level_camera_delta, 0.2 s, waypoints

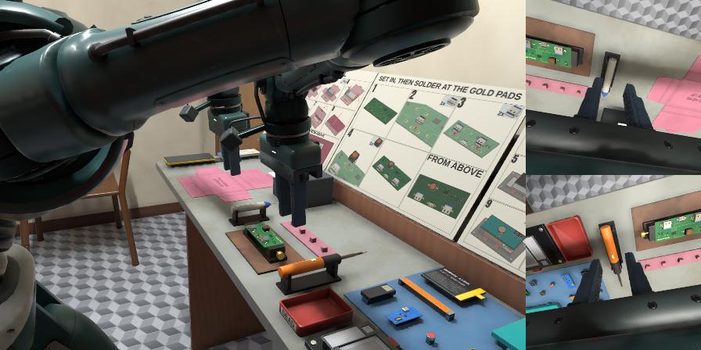R 51 255 581, 10 99 5, -42 -1 91, 33. L -61 256 821, 10 99 6, -42 -1 91, 30. Base. Camera 388, 1 32 95, 100 -2 0

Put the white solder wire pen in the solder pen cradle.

R492490498495500511500 L493489497495500511500 B500500500
